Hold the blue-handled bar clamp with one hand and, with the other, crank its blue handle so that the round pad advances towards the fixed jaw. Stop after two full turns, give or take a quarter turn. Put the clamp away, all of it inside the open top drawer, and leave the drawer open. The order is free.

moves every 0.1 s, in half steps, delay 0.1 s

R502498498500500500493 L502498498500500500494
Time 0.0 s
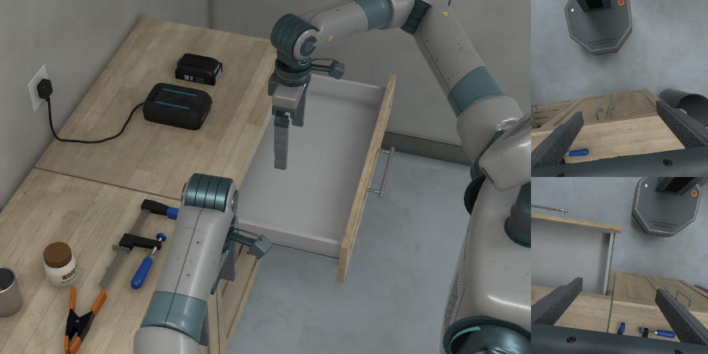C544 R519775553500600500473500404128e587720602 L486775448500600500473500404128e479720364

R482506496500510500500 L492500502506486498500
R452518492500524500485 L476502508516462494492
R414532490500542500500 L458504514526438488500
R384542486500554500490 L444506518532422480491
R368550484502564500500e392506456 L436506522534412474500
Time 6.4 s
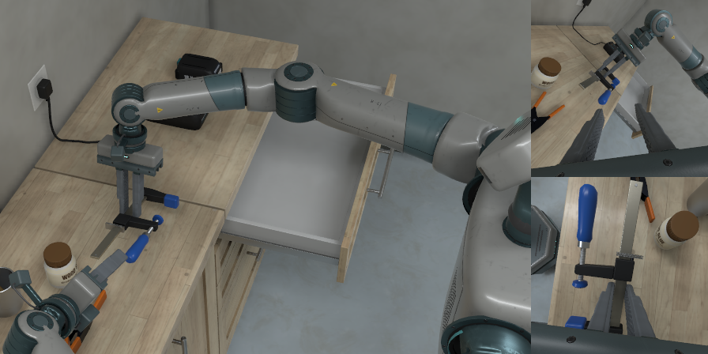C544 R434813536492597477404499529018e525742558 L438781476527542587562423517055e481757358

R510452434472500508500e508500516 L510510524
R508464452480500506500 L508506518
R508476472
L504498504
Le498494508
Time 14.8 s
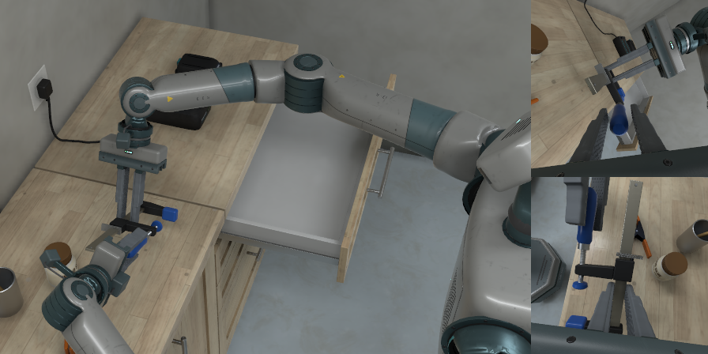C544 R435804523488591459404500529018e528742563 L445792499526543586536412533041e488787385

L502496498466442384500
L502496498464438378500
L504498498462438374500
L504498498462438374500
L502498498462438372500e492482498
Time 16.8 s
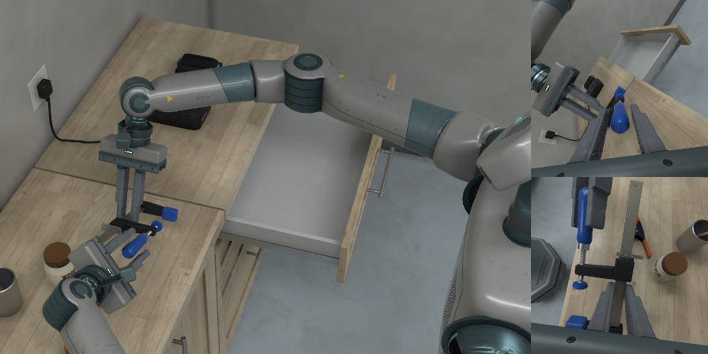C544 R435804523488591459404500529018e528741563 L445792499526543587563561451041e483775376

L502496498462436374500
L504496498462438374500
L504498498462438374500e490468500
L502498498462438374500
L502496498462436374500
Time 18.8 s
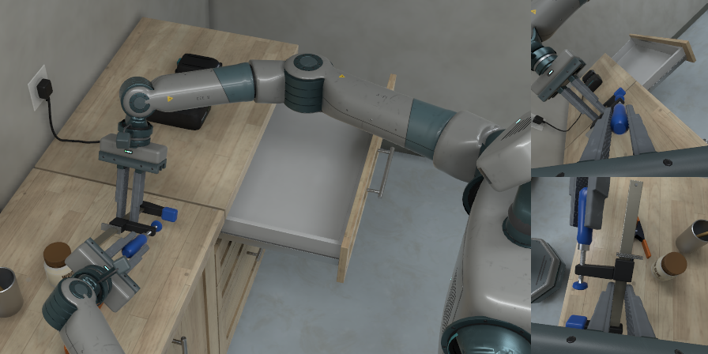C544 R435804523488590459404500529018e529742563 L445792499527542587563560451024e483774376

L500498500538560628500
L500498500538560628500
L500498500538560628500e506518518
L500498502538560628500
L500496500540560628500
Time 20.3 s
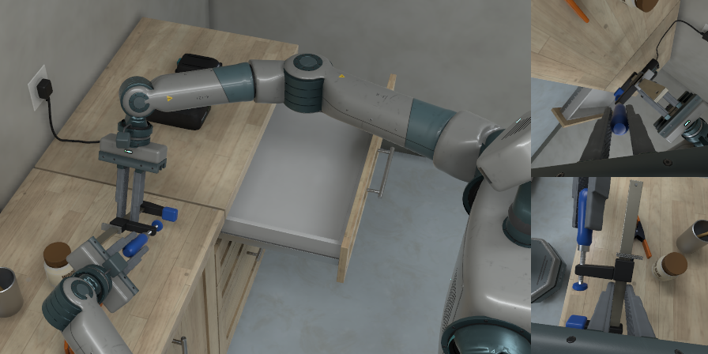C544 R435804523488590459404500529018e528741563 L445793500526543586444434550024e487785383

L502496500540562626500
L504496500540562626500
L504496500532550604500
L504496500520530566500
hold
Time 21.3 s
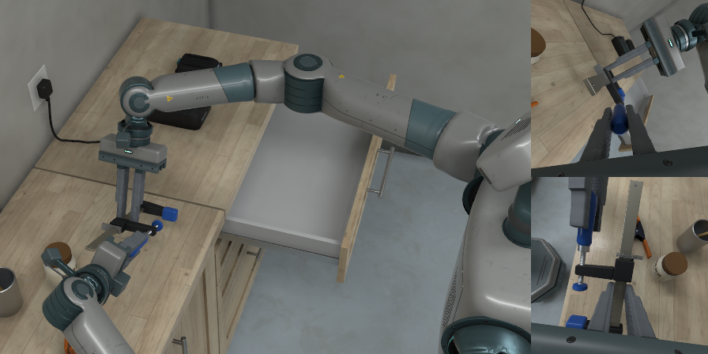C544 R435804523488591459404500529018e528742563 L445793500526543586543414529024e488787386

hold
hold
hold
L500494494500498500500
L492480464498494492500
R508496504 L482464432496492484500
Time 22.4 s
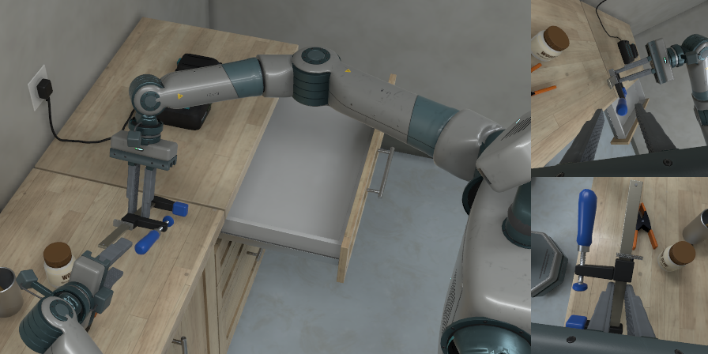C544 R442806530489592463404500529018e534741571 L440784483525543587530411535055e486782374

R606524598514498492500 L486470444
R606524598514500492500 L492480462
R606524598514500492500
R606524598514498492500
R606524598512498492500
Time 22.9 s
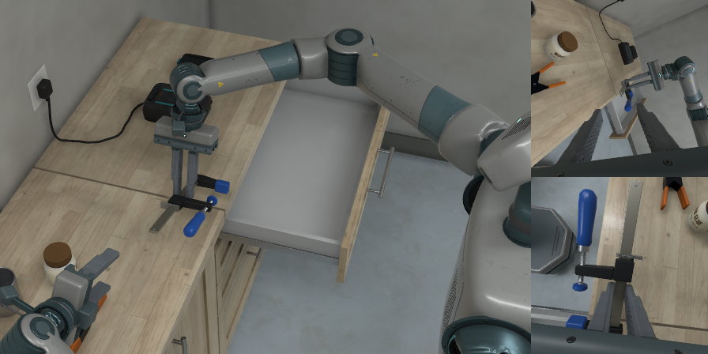C544 R464813551493596473404501528018e552742587 L437779472525543587528411536060e486779368

R606524598514498492500e580498546
R606524596514500492500e580498542 L502498498
R606524596514500492500e580498538
R606522596514500492500e578500534
R606524598514498492500e576500530
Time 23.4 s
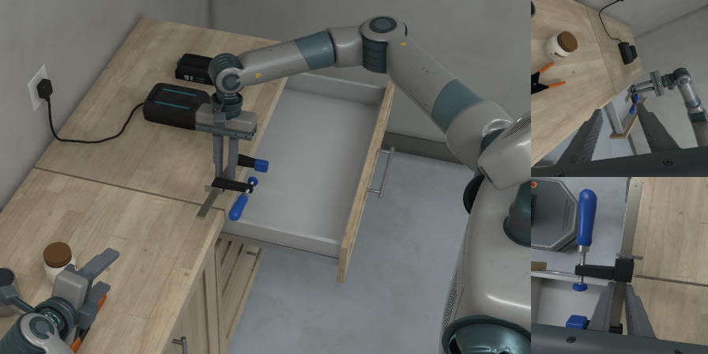C544 R486819573498599483404502528018e571741598 L437778472526543587528411536060e486779368

R604522596514498492500e576500526 L502498498
R604522596514498492500e580498524
R604524596514500492500
R604530594514500492500
R600536592512500494500
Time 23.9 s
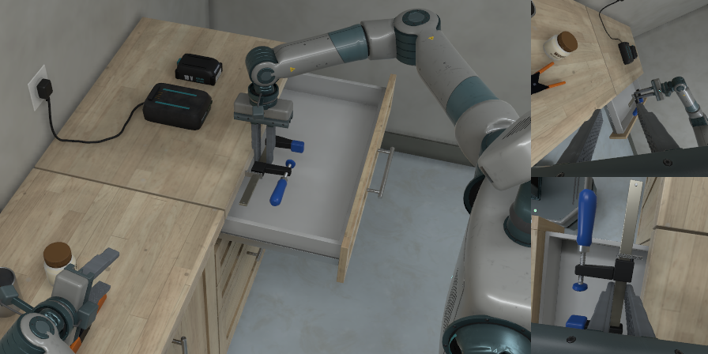C544 R508825594502600494404504527018e590741605 L437779472526543587528411536060e486779368

R596552586508500496500
R588568580
R578588568502500498500
R562602554
R544612536e496532496
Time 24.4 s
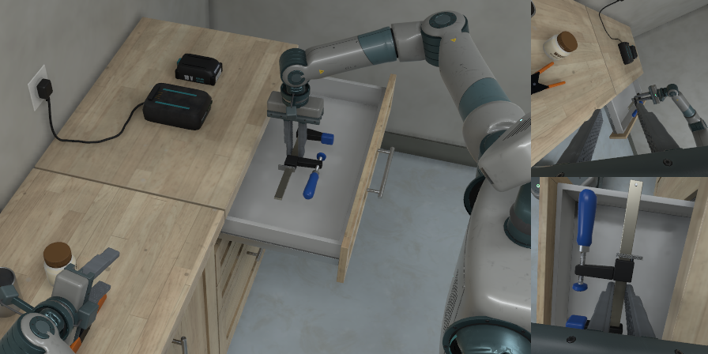C544 R527838613505600499404505527018e606745607 L437778472526543587528411536060e486779368

R528614522e474534494
R516606510
R508594502
R502574498
R502556498
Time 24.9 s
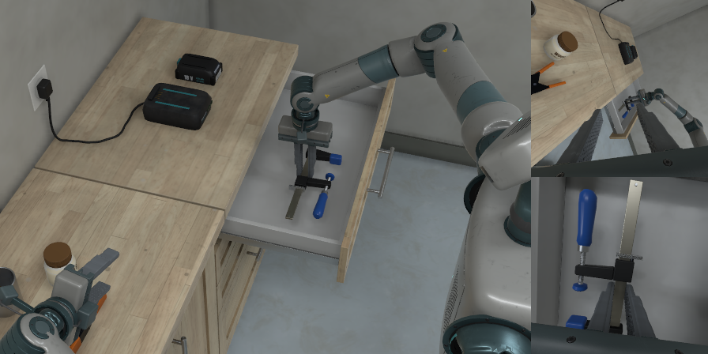C544 R533863618505600500404505527018e603752606 L437779472526543587528411536060e486779368

R502532496
R502512498
hold
hold
hold
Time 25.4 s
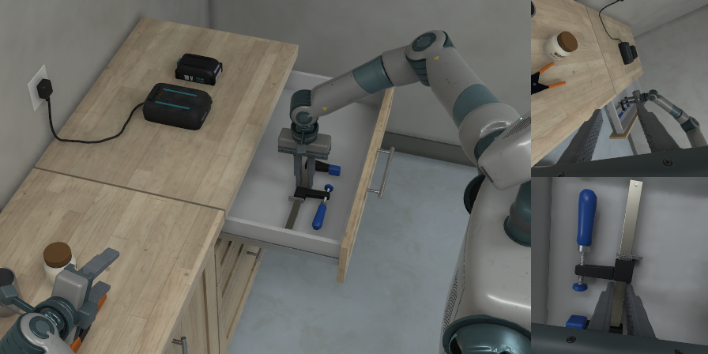C544 R533871618505600500404505527018e600756605 L437779472526543587528411536060e486779368

hold
hold
R498492496 L502498496
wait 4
R502496496
R502500496
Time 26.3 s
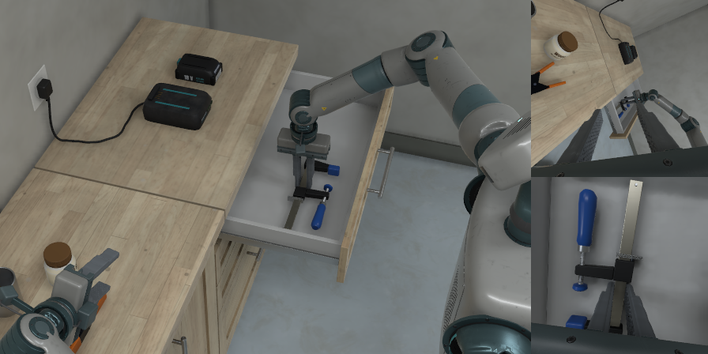C544 R533871618505600500404505527018e600756605 L437779472526543587528411536060e486779368

R502506498
R502508498
R502508498
R502506498
R502494498
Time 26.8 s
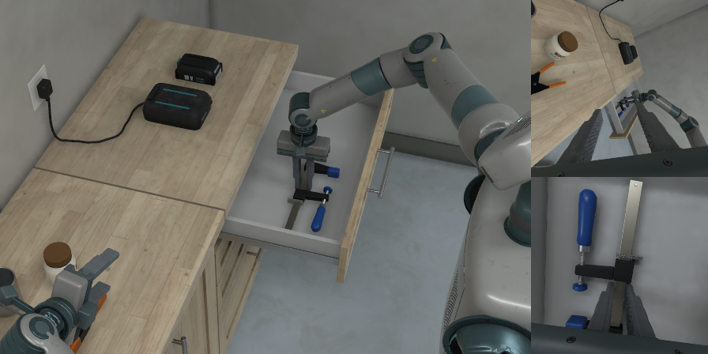C544 R533873618505600500404505527018e599757605 L437779472526543587528411536060e486779368

hold
hold
hold
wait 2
R502496496500500500526
hold
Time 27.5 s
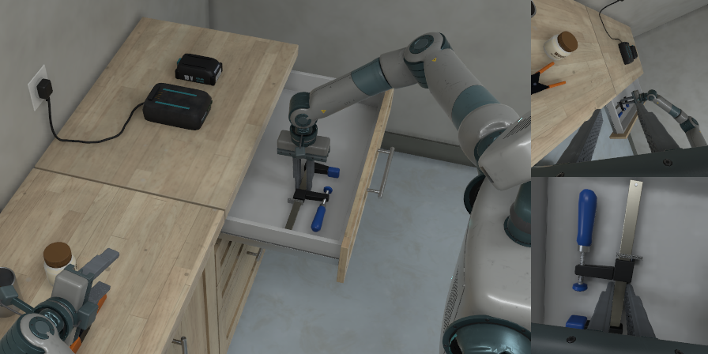C544 R533873618505600500404505527018e599757605 L437779472526543587528411536060e486779368

hold
hold
R500494498
R500472498
R500440498
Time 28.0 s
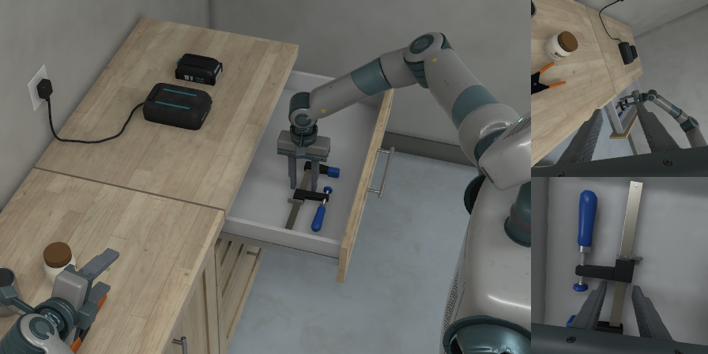C544 R533873618505600500404505527044e599757605 L437779472526543587528411536060e486779368

R502408498
R502388498500500500505
R502378498
R502376498500500500506
R502382496
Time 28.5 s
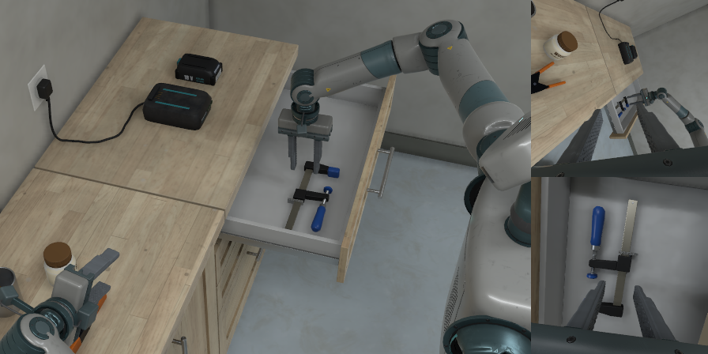C544 R533852618505600500404505527056e606749607 L437779472526543587528411536060e486779368

R502388498500500500504
R502400498
R502412498
R502440496500500498500
hold
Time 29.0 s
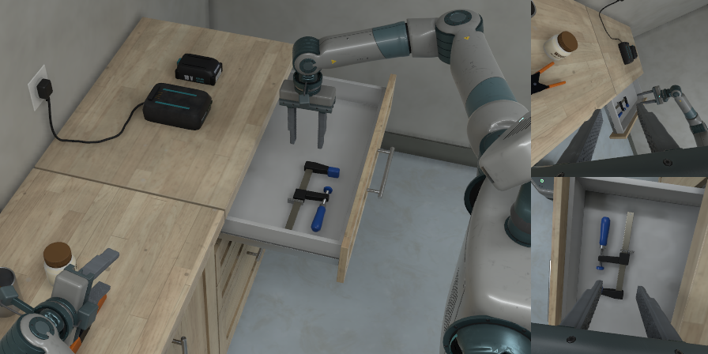C544 R533831618504600500404504527059e612743608 L437779472526543587528411536060e486779368

hold
hold
hold
hold
hold
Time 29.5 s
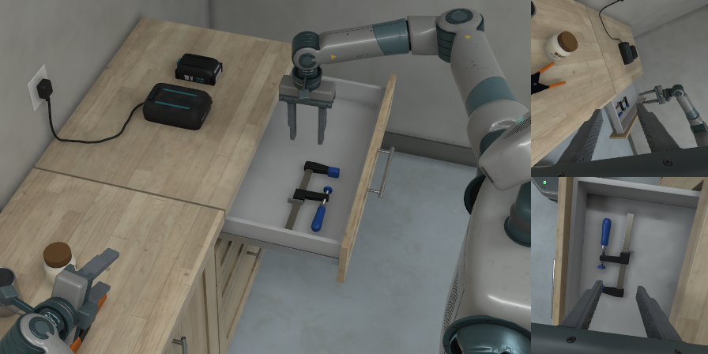C544 R533829618505600500404505527059e612742608 L437779472526543587528411536060e486779368

hold
hold
hold
hold
hold
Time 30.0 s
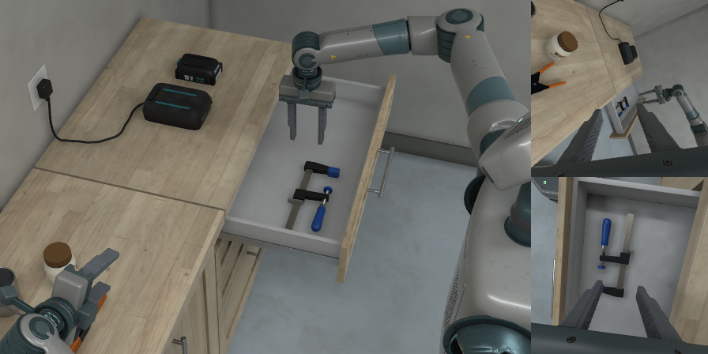C544 R533829618505600500404505527059e612742608 L437779472526543587528411536060e486779368

done
